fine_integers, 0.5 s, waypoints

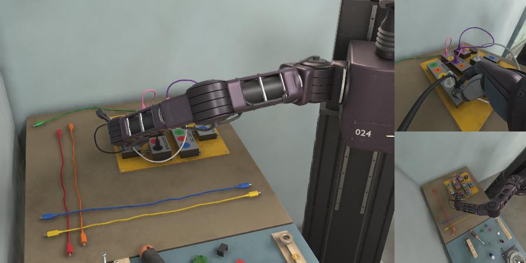R 113 -653 50, -32 -53 -79, -87 50 1, 1, tips 13 29 104, 14 48 105, 6 38 53, -8 36 47, -18 35 42. Base. Camera 1180 -175 829, -81 -21 -55, -24 97 -1
11299,-65345,5007,12731,-21839,4224,94,1250,2920,10422,1375,4758,10543,570,3791,5253,-811,3589,4673,-1814,3487,4247,0,0,0

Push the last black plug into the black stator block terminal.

11442,-65459,5129,12732,-21841,4252,0,1420,4118,10022,1575,3554,10042,567,3741,5295,-820,3568,4689,-1783,3451,4325,-8,-7,1
